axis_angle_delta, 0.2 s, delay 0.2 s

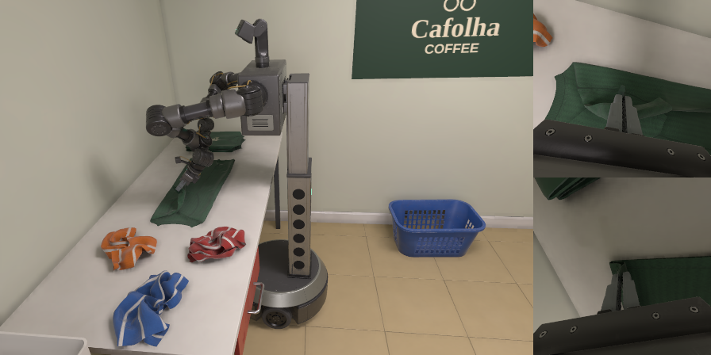R 521 -245 847, 43 0 -90, -90 -1 -43, 5. L 433 259 903, 66 1 -76, 1 -100 0, 3. Base. Camera -211 1698 1723, 14 -88 -46, -99 -13 -4

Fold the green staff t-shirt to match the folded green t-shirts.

right position: -0.4 0.0 -0.5; rotation: 0.17 -0.99 0.02 1.7; gripper: 0.7
left position: -1.2 -0.1 -2.0; rotation: -0.06 1.00 -0.02 4.1; gripper: 0.0
base: 0.0 0.0 0.0
